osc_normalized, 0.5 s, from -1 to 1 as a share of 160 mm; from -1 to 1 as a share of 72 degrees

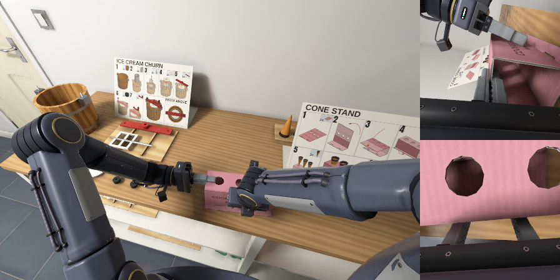R 354 -53 846, 26 1 -97, 1 -100 -1, 60. L 403 59 896, 1 -100 0, -6 0 -100, 2. Base. Head 9 45. Camera 53 13 1437, 70 11 -70, 15 -99 0

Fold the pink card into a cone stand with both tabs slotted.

[0.001, -0.001, -0.017, 0.000, 0.000, 0.000, -0.10, 0.003, 0.001, -0.018, -0.002, -0.057, -0.001, 0.99, 0.000, 0.000, 0.000, 0.000, 0.000]
